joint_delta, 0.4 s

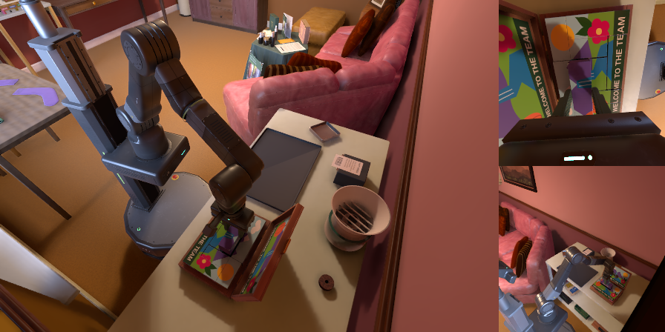R joints 23 46 69 0 64 77, 571 -283 103, 0 0 -100, -99 17 0, 39. Torso joints 364. Base. Camera 722 -572 768, -22 62 -76, 94 33 0

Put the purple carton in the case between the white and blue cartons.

R500502502500496500498 B500500500
